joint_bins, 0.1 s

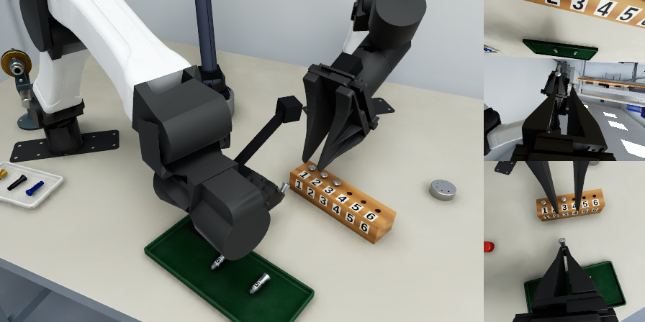R joints 27 42 69 71 51 84, 388 21 92, -30 55 -78, 86 52 4, 6. L joints 24 -12 131 6 59 -23, 370 82 129, 43 -75 -50, 88 48 3, 24. Camera 787 -128 477, -77 19 -61, 24 97 1

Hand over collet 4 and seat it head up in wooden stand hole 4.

129 131 125 126 121 132 0 129 130 128 125 129 129 80
